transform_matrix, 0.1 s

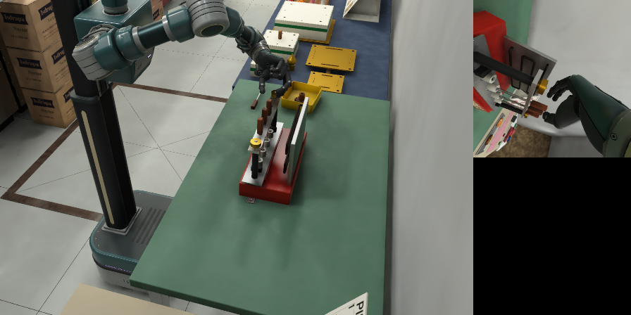R 535 -20 225, 0 -97 -24, 100 -2 6, 32, tips 15 23 125, 24 70 126, 6 70 125, -10 41 62, -22 40 55. Base. Camera 733 -1131 918, -20 74 -65, 96 27 1
matrix: 0.060 0.998 -0.005 0.535 0.235 -0.019 -0.972 -0.020 -0.970 0.057 -0.236 0.225; gripper: 0.032; thumb: 0.015 0.023 0.125; index: 0.024 0.070 0.126; middle: 0.006 0.070 0.125; ring: -0.010 0.041 0.062; little: -0.022 0.040 0.055
base: 0.000 0.000 0.000

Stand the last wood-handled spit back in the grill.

matrix: 0.061 0.998 -0.005 0.512 0.459 -0.032 -0.888 0.035 -0.886 0.052 -0.460 0.225; gripper: 0.033; index: 0.024 0.071 0.126; ring: -0.010 0.041 0.064; little: -0.022 0.040 0.057
